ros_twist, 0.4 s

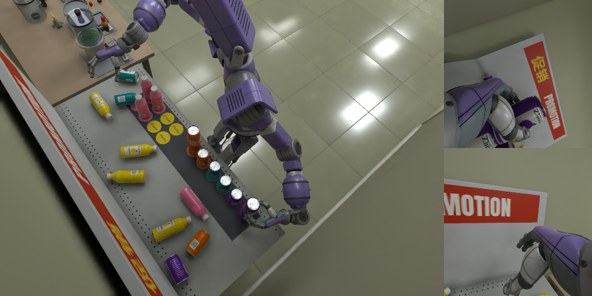R 541 -115 306, 34 54 -77, 93 -11 34, 77, tips 15 1 125, 21 93 125, 4 93 126, -12 93 122. L 44 506 155, 65 -71 27, -73 -68 -3, 52, tips 15 -12 124, 20 -79 125, 3 -79 125, -12 -78 121. Base. Camera 290 693 1214, -15 -40 -90, -97 22 7

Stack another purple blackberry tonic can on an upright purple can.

right_twist: {linear: {x: 0.000, y: 0.000, z: 0.000}, angular: {x: 0.00, y: 0.00, z: 0.00}}
right_gripper: {position: 0.077}
right_thumb: {thumb_x: 0.000, thumb_y: 0.000, thumb_z: 0.000}
right_index: {index_x: 0.000, index_y: 0.000, index_z: 0.000}
right_middle: {middle_x: 0.000, middle_y: 0.000, middle_z: 0.000}
right_ring: {ring_x: 0.000, ring_y: 0.000, ring_z: 0.000}
left_twist: {linear: {x: -0.001, y: -0.001, z: 0.001}, angular: {x: 0.00, y: 0.00, z: 0.04}}
left_gripper: {position: 0.056}
left_thumb: {thumb_x: -0.001, thumb_y: 0.065, thumb_z: 0.010}
left_index: {index_x: 0.000, index_y: -0.036, index_z: 0.003}
left_middle: {middle_x: -0.002, middle_y: -0.024, middle_z: 0.004}
left_ring: {ring_x: 0.000, ring_y: -0.014, ring_z: 0.001}
cmd_vel: {linear: {x: 0.000, y: 0.000}, angular: {z: 0.000}}
